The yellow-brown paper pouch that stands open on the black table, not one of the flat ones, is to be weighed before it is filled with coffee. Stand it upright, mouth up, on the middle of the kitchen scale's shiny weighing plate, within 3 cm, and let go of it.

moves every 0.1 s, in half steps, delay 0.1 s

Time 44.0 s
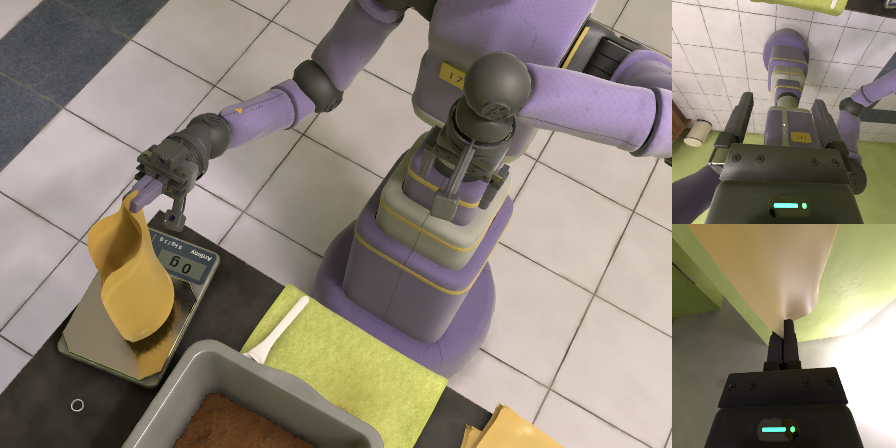C561 R457722374458462418589500454000e517754450 L554700373500600500415500552068e609663372

hold
hold
hold
hold
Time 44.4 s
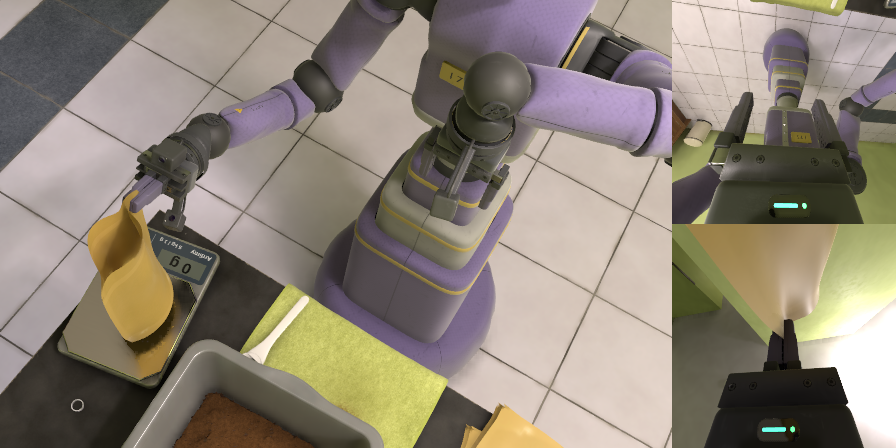C561 R457722374458462418589500454000e517754450 L554700373500600500415500552068e609663372

hold
hold
hold
hold
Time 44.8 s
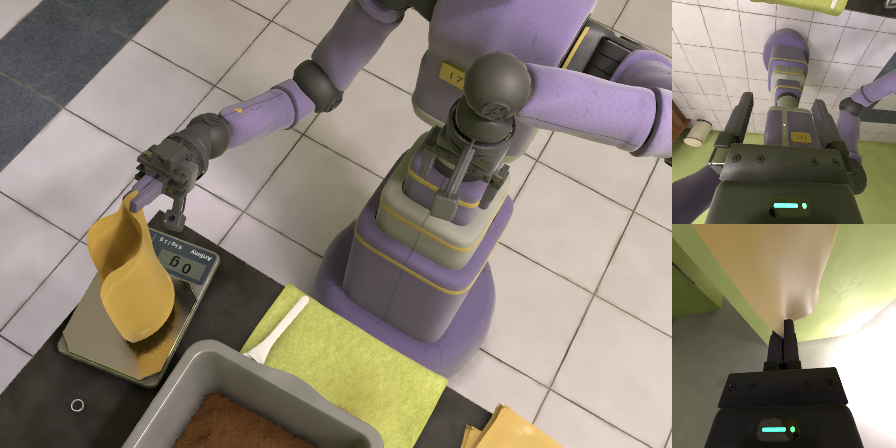C561 R457722374458462418589500454000e517754450 L554700373500600500415500552068e609663372

hold
hold
hold
hold
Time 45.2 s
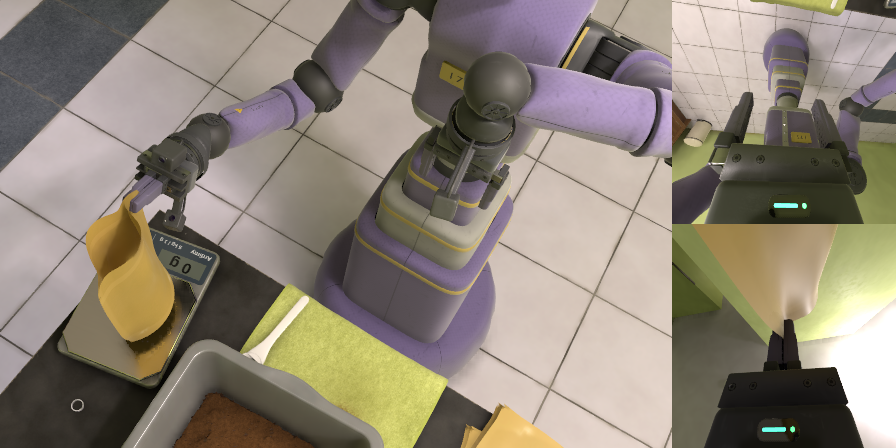C561 R457722374458462418589500454000e517754450 L554700373500600500415500552068e609663372

hold
hold
hold
hold
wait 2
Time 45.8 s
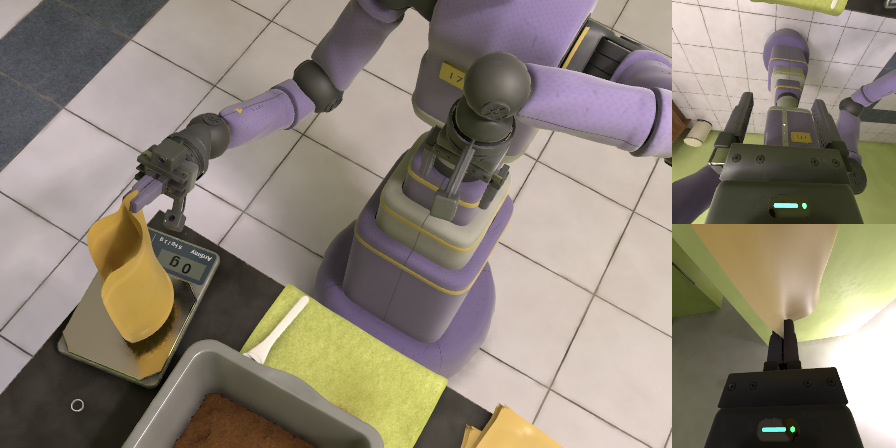C561 R457722374458462418589500454000e517754450 L554700373500600500415500552068e609663372

hold
hold
hold
hold
